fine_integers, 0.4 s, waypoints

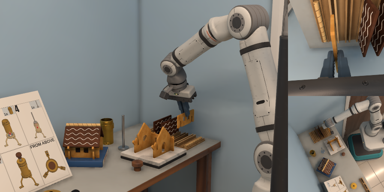R 565 -50 125, 16 -40 -90, 93 37 0, 6. Camera -738 961 568, 82 -52 -22, -53 -85 -1
56455,-4969,12490,15480,22818,-3502,589

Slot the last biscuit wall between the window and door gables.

54831,596,19356,9686,25430,-2240,690
